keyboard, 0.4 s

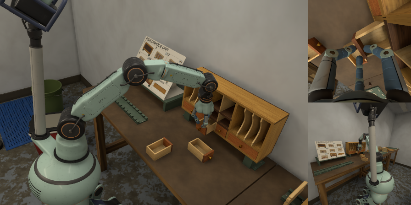R 297 801 991, 6 100 5, 92 -3 -38, 23, tips 0 -19 147, 17 10 147, -17 10 147. Base. Camera 943, 3 57 82, 100 -6 0

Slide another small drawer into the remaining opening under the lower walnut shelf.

> a6 r2 s16 i12 l16 x17 thumb 0 6 -1 index -6 -3 -2 middle 6 -3 -2
